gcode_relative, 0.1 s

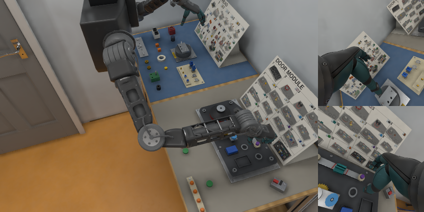R 579 -472 110, -1 2 -100, 100 6 -1, 66, tips 15 7 125, 24 88 126, 6 87 125, -10 40 66. L 417 252 254, 0 -1 -100, -98 20 0, 96, tips 15 12 123, 21 -106 124, 4 -106 125, -13 -107 122. Base. Camera 161 -1026 1097, 0 64 -77, 99 -10 -8

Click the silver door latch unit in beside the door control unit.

T1 G91 G1 X3.3 Y-14.0 Z-4.4 A0.0 B0.0 C-4.0 S67.7
